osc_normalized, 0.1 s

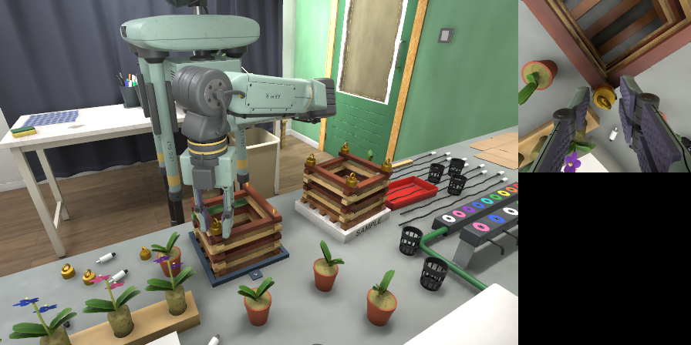R 668 -167 138, 0 0 -100, 57 82 0, 32. Base. Camera 1097 -297 471, -79 41 -46, 47 88 -1

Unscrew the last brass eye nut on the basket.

[0.002, 0.004, 0.003, 0.002, -0.003, -0.062, 0.70, 0.000, 0.000, 0.000]
